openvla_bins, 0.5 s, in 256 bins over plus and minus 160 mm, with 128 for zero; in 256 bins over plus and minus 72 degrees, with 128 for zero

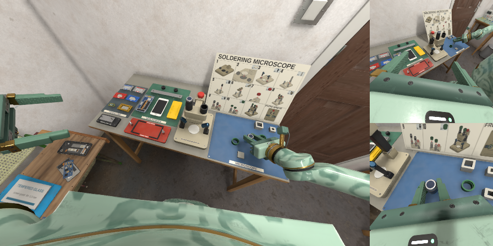R 294 64 560, -20 -31 93, 97 -20 14, 27. L -305 -20 298, 76 -22 61, 53 75 -40, 110. Base. Camera 1331, 0 -57 -82

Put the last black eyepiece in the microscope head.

65 79 91 129 123 120 0 128 128 128 128 128 128 255 128 128 128
